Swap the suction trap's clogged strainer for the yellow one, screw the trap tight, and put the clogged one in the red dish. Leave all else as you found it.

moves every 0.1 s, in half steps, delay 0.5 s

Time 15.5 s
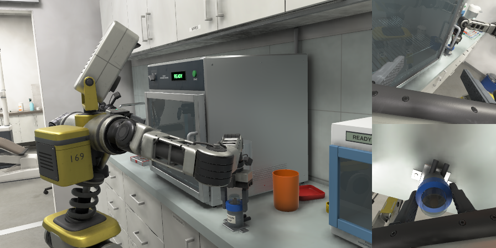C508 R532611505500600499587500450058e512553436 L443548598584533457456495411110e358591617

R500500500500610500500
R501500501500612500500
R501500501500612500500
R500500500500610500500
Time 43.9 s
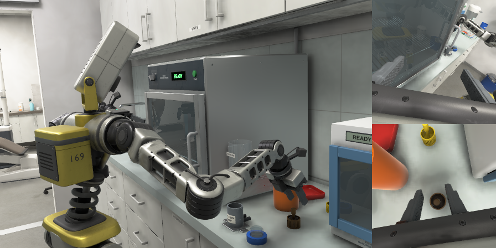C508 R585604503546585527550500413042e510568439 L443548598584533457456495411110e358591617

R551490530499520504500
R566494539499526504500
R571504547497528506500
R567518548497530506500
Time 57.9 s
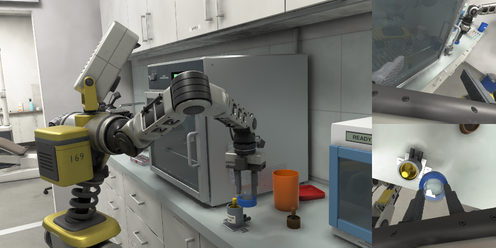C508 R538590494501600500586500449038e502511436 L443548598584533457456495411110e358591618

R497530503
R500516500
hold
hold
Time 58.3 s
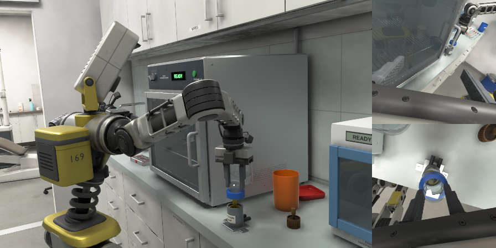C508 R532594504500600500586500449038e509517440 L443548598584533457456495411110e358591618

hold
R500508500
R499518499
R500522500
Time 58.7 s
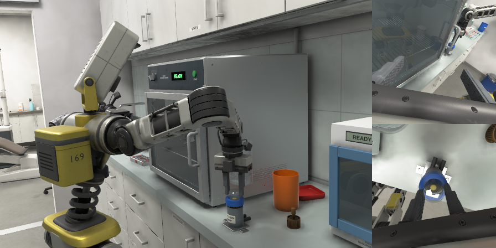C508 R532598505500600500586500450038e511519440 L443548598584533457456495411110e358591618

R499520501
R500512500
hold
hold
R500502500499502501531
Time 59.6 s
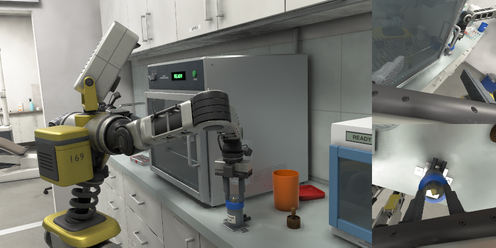C508 R532603505500600500586500450038e512521440 L443548598584533457456495411110e358591618

R500526500
R500534500
R501526501
R500514503
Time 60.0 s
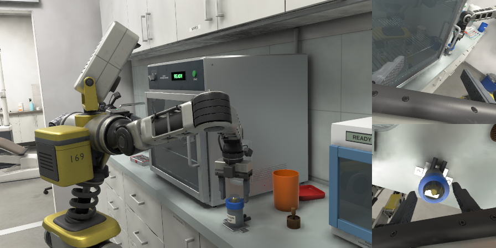C508 R532603505500600500586500449069e512522440 L443548598584533457456495411110e358591618

R500506500
hold
R500500500
R499500501500500500460
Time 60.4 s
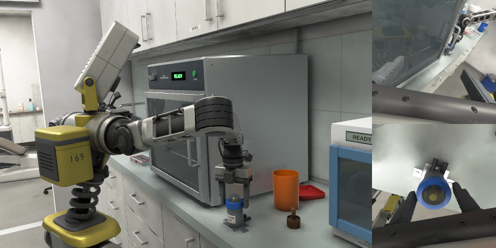C508 R532608505500600500586500449069e514526441 L443548598584533457456495411110e358591618

R500500500500500500460
R500500500500500500460
R500500500500500500490
R500500500500524500490
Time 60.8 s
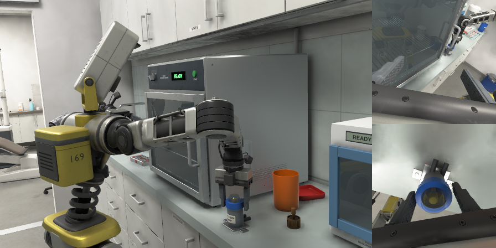C508 R532609505500600500586500449069e514527441 L443548598584533457456495411110e358591618

R500502500500570500490
R500502500500600500500
R500502500500610500500
R500502500500610500500
R500502500500610500500e501496504
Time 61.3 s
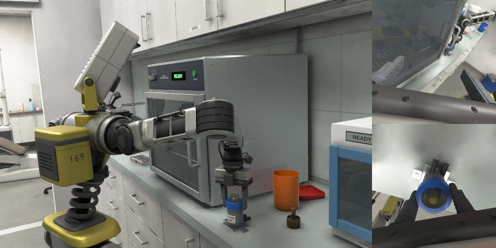C508 R532609505500600500585500447057e514527441 L443548598584533457456495411110e358591618

R500502500500612500500
R500502500500612500500
R500502500500612500500
R500502500500610500500
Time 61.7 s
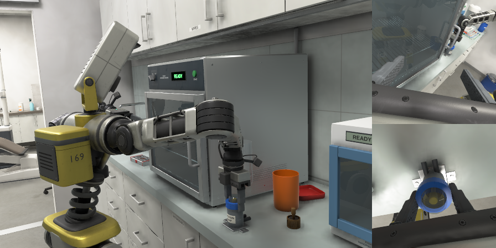C508 R532609505500600500528500404057e514527441 L443548598584533457456495411110e358591618

R500502500500610500500
R500502500500612500500e501496504
R500502500500562500510
R499502499500472500509
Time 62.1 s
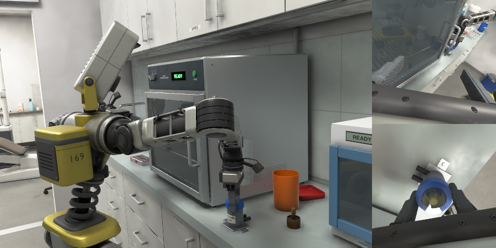C508 R532609505500600500448500415057e514526441 L443548598584533457456495411110e358591617

R500500500500410500500
R500498500500392500500
R500500500500390500500
R500500500500388500500
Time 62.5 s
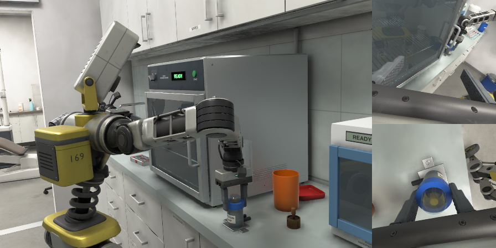C508 R532610505500600500403500477057e515525442 L443548598584533457456495411110e358591617

R500500500500388500500
R500500500500390500500
R500500500500390500500
R501500501500388500500
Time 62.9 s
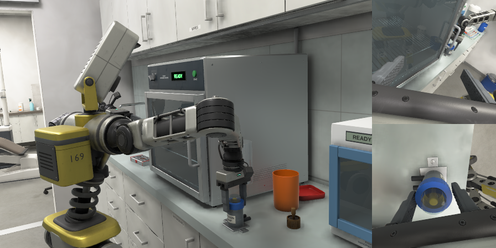C508 R532610505500600500435500424066e514526441 L443548598584533457456495411110e358591617

R501500501501388501500
R500500500501390501500
R500500500501440499460
R500500500500528500460
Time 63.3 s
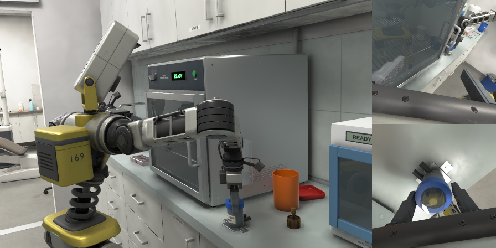C508 R532610505500600500512500401066e515527441 L443548598584533457456495411110e358591617

R500500500500590500460e500492503
R500500500500608500490
R499500499500610500490
R500500500500612500490
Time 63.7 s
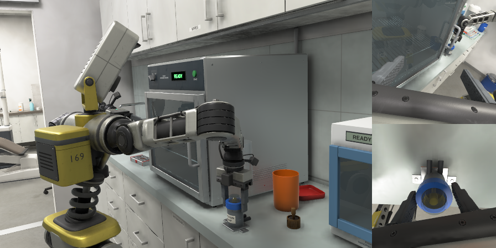C508 R532610505499600500579501439066e514527441 L443548598584533457456495411110e358591617

R499500499499612501500
R500500500499612501500
R500500500499610501500
R499500499499610501500e500492503
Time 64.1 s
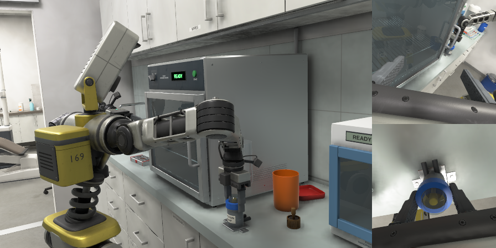C508 R532610505500600500529500404058e514526441 L443548598584533457456495411110e358591617

R499500499499612501500
R499498499499612501500
R500498500499562501510
R500498500499472501508
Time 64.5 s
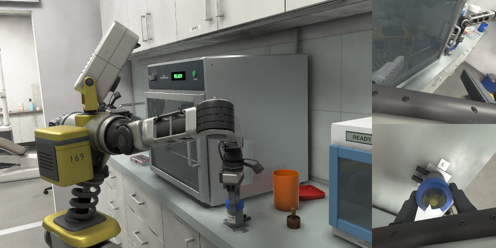C508 R532610505500600500448500415058e514527441 L443548598584533457456495411110e358591617

R500498500500410500500
R499500499501392501500
R499500499500390500500
R500500500500388500500
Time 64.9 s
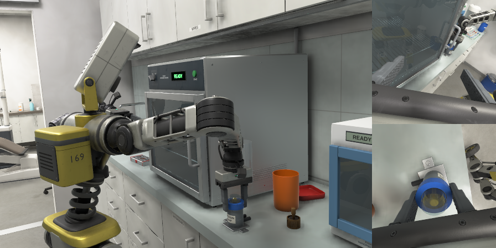C508 R532610505500600500403500477058e515525442 L443548598584533457456495411110e358591618

R500502500500388500500
R500500500500390500500
R500500500500390500500
R499500501500388500500e501498501
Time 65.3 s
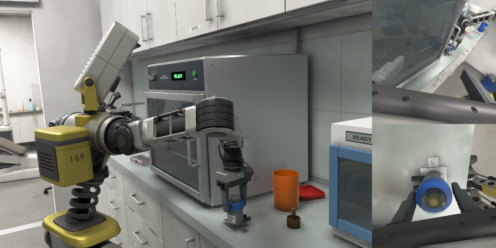C508 R532610505500600500434500424066e514526441 L443548598584533457456495411110e358591618

R500500500500388500500
R500500500500390500500
R501500501501440499460
R501500501500528500460
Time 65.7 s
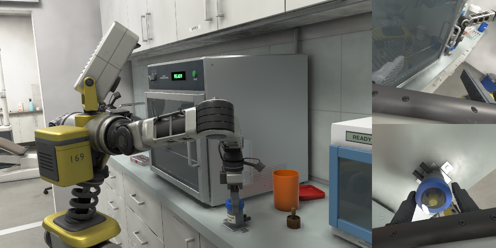C508 R532610505500600500512500401066e514527441 L443548598584533457456495411110e358591618

R500500500500590500460
R500500500500608500490
R500500500500610500490
R500500500500612500490
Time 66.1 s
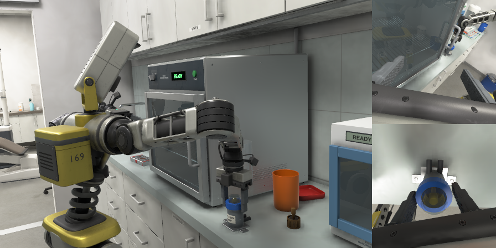C508 R532610505500600500579500439066e514527441 L443548598584533457456495411110e358591617

R500500500500612500500
R500500500500612500500e500492503
R500500500500610500500
R500500500500610500500
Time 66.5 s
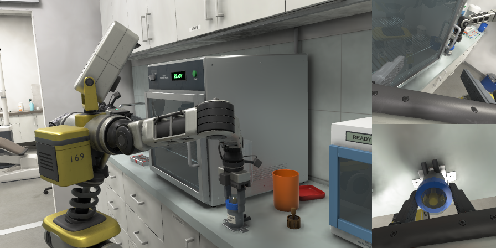C508 R532610505500600500528500404058e514527441 L443548598584533457456495411110e358591617

R500500500500612500500
R500500500499612501500
R499500499500586500500
R499500499500542500500
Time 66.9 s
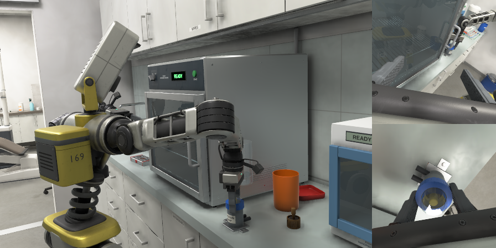C508 R532610505500600500448500415058e515526441 L443548598584533457456495411110e358591618

hold
hold
R499500499500454500510
R499500499500406500508
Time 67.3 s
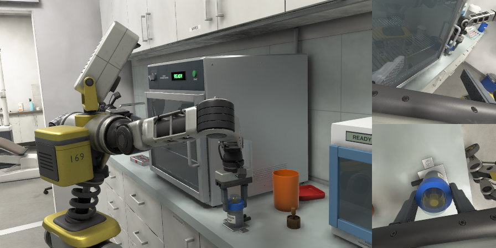C508 R532610505500600500402500479058e515526441 L443548598584533457456495411110e358591618

R499500499500388500500
R501500501500388500500
R501500501500390500500e501498501
R500500500500390500500
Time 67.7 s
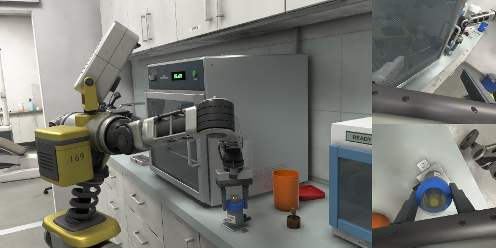C508 R532610505500600500401500486058e514526441 L443548598584533457456495411110e358591618

R500500500500388500500
R500500500500388500500
R500500500500390500500
R500500500500390500500
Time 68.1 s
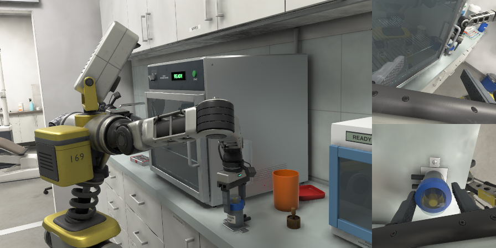C508 R532610505500600500443500418066e515527441 L443548598584533457456495411110e358591617

R500500500501390499500
R500500500501404499460
R500500500500480500460
R500500500499564501460
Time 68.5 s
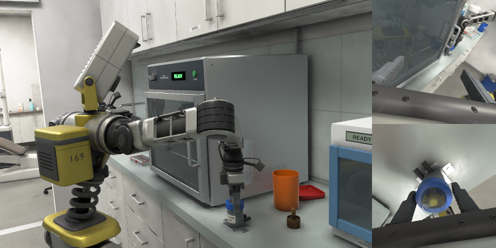C508 R532610505500600500523500403066e515527441 L443548598584533457456495411110e358591617

R500500500500604500490
R500500500501612501490e499494501
R500500500500612503490
R500500500500612500500
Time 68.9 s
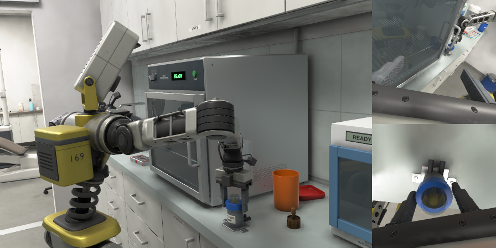C508 R532610505500600500580500440057e515527441 L443548598584533457456495411110e358591617

R500500500500612500500
R500500500501610501500e500494503
R500500500500610500500
R500500500500612500500
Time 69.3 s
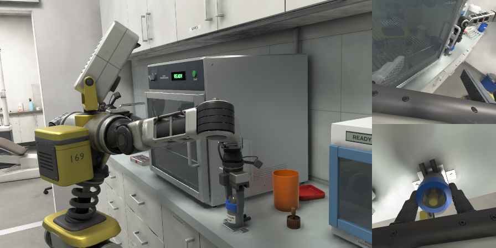C508 R532610505500600500518500402057e515527441 L443548598584533457456495411110e358591617

R500500500501612501500
R500500500500596500510
R499500499500518500509
R499500499501436501500
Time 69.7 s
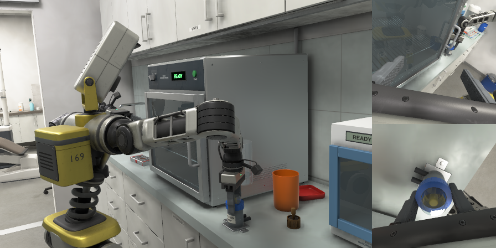C508 R532610505500600500440500420057e515527441 L443548598584533457456495411110e358591617

R500500500501396501500
R501500501500388500500e501496504
R500500500500388500500
R500500500500390500500
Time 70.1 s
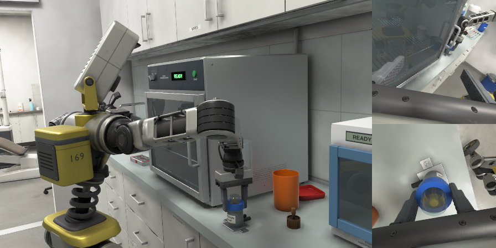C508 R532610505500600500402500479067e515527441 L443548598584533457456495411110e358591617

R500500500501390499500
R500500500501388499500
R500500500500388500500
R500500500500390500500
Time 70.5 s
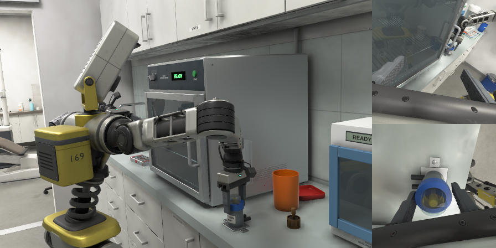C508 R532610505500600500443500418066e515526441 L443548598584533457456495411110e358591617

R500500500500390500500
R500500500500404500460
R500500500500482500460
R500500500500564500460
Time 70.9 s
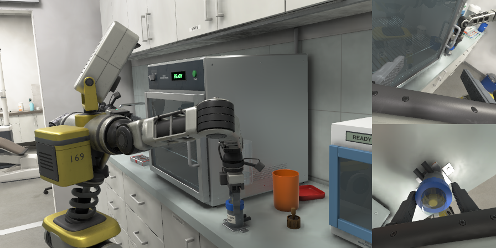C508 R532610505500600500523500403066e515527441 L443548598584533457456495411110e358591618

R500500500500604500490
R500500500500612500490
R500500500500612500490
R500500500500610500500e500494503
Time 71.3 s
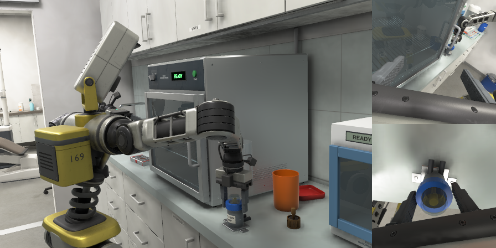C508 R532610505500600500580500440058e515527441 L443548598584533457456495411110e358591618

R500500500500610500500
R500500500500612500500
R500500500500612500500
R500500500500610500500
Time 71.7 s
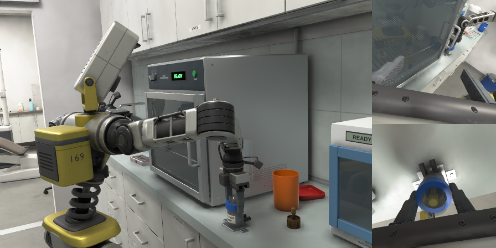C508 R532610505500600500518500402058e515528441 L443548598584533457456495411110e358591618

R500500500500610500500
R499500499500596500510
R499500499500520500508
R499500499500436500500e500494503
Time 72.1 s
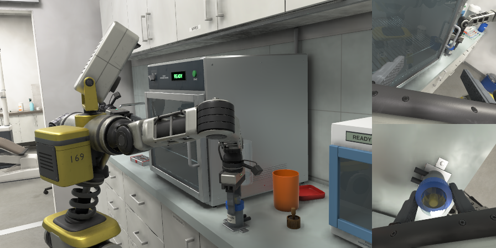C508 R532611505500600500439500421058e515527441 L443548598584533457456495411110e358591618

R501500501500396500500
R501500501500390500500
R500500500500390500500
R500498500500388500500
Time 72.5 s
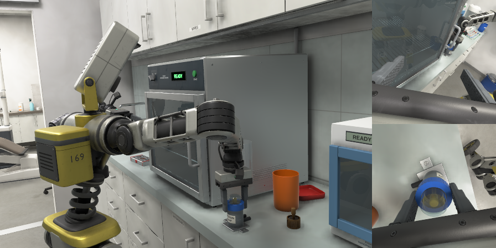C508 R532611505500600500402500479067e515527441 L443548598584533457456495411110e358591618

R500500500500388500500
R500500500500390500500
R500500500500390500500
R500500500501388501500
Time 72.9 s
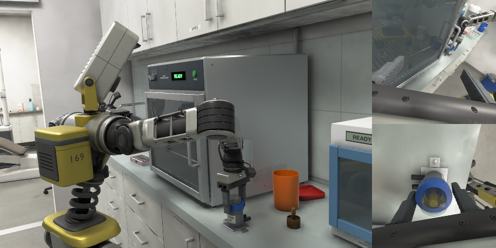C508 R532611505500600500443500418066e515527441 L443548598584533457456495411110e358591618

R500500500501388501500
R500500500501404499460
R500500500501482499460e500494503
R500500500500564500460
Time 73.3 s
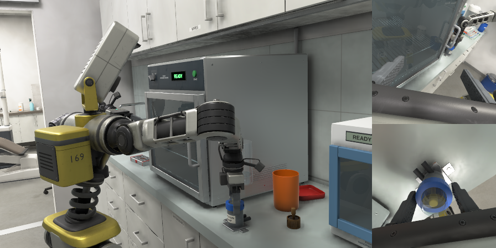C508 R532611505500600500522500403066e515528441 L443548598584533457456495411110e358591618

R500500500500604500490
R500500500500612500490
R500500500499612501490e501494504
R500500500500612500500
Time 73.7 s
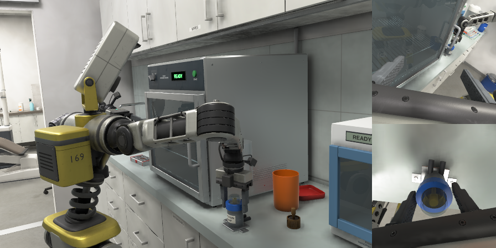C508 R532611505500600500580500440058e515527441 L443548598584533457456495411110e358591617

R500500500500610500500
R500500500499610501500
R500500500500612500500
R500500500500612500500
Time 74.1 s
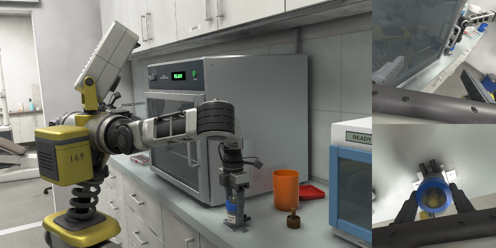C508 R532611505500600500518500402058e515527441 L443548598584533457456495411110e358591617

R500500500499612501500
R499500499500604500500
R499500499500564500500
hold
